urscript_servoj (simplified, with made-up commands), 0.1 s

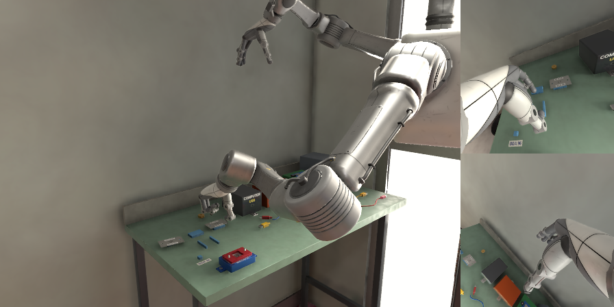R joints 102 39 -56 86 -109 99 -115, 620 11 563, 0 0 -100, 100 0 0, 104, tips 9 -10 133, 25 112 135, 7 113 135, -11 113 131. L joints 10 56 -36 116 26 -52 56, 564 314 87, 3 -21 -98, -100 2 -3, 29, tips 15 -19 122, 17 -82 123, 7 -47 80, -11 -43 71. Torso joints 853. Camera -36 1087 522, 57 -79 -23, -82 -58 -2
right: servoj([1.7819, 0.6871, -0.9739, 1.5077, -1.9004, 1.7277, -2.0143])
right: rq_move(0)
right: set_thumb([0.009, -0.010, 0.133])
right: set_index([0.025, 0.112, 0.135])
right: set_middle([0.007, 0.113, 0.135])
right: set_ring([-0.011, 0.113, 0.131])
left: servoj([0.1734, 0.9768, -0.6292, 2.0295, 0.4539, -0.8991, 0.9795])
left: rq_move(184)
left: set_thumb([0.015, -0.019, 0.122])
left: set_index([0.017, -0.082, 0.123])
left: set_middle([0.007, -0.047, 0.080])
left: set_ring([-0.011, -0.043, 0.071])
set_torso([0.853])

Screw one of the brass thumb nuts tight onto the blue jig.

right: servoj([1.7828, 0.6872, -0.9730, 1.5071, -1.8995, 1.7281, -2.0149])
left: servoj([0.3172, 0.8526, -0.6930, 1.9344, 0.3647, -1.0545, 1.0466])
left: set_thumb([0.014, -0.019, 0.122])
left: set_middle([0.007, -0.048, 0.079])
